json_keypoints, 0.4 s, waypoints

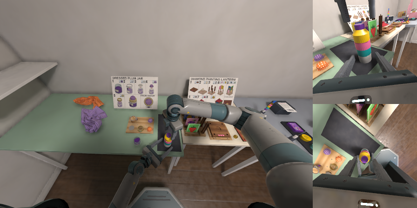R 467 -77 155, 0 0 -100, -89 -46 0, 63. L 455 -63 24, 68 -67 -31, -70 -71 0, 80. Base. Camera 136 0 747, 70 1 -71, 1 -100 0
{"right": {"points": [466.6, -77.7, 274.7, 503.9, -58.4, 154.9, 429.9, -96.5, 154.6]}, "left": {"points": [373.9, 17.1, 60.7, 419.7, -98.8, 23.7, 490.2, -27.7, 23.9]}, "base": [0.0, 0.0, 0.000]}

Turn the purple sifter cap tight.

{"right": {"points": [428.6, -94.0, 334.3, 463.9, -58.1, 214.5, 394.3, -129.6, 214.1]}, "left": {"points": [327.5, 63.4, 89.0, 369.6, -56.2, 51.8, 447.4, 22.2, 51.8]}, "base": [-0.1, -0.2, 0.000]}
